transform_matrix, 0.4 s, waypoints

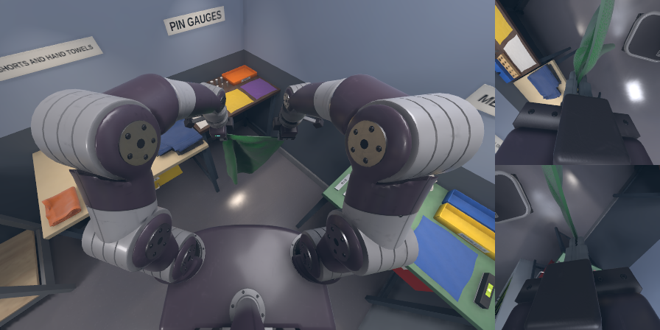R 458 -131 1226, 31 0 -95, 95 0 31, 2. L 460 93 1225, 32 0 -95, -95 0 -32, 7. Base. Head 0 56. Camera 15 -1 1692, 56 0 -83, 0 -100 0
right matrix: 0.003 0.951 0.309 0.458 1.000 -0.004 0.005 -0.131 0.006 0.309 -0.951 1.226; gripper: 0.002
left matrix: -0.005 -0.948 0.319 0.460 -1.000 0.003 -0.005 0.093 0.003 -0.319 -0.948 1.225; gripper: 0.007
base: 0.000 0.000 0.000
head: 0.002 0.979

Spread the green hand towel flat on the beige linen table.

right matrix: 0.001 0.951 0.310 0.458 1.000 -0.002 0.005 -0.129 0.005 0.310 -0.951 1.226; gripper: 0.000
left matrix: -0.001 -0.947 0.320 0.460 -1.000 0.000 -0.005 0.095 0.004 -0.320 -0.947 1.225; gripper: 0.004
base: 0.006 0.097 0.244
